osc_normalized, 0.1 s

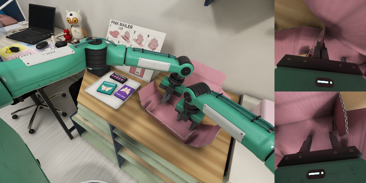R 629 -118 15, 8 -1 -100, -11 -99 0, 55. L 669 25 39, -22 15 -96, 19 -96 -19, 2. Base. Camera 201 -178 575, 55 46 -70, 65 -76 1

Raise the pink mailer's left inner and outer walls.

[0.000, 0.000, 0.000, 0.000, 0.000, 0.000, -0.02, -0.019, 0.005, -0.018, -0.013, -0.149, 0.002, 1.00, 0.000, 0.000, 0.000]
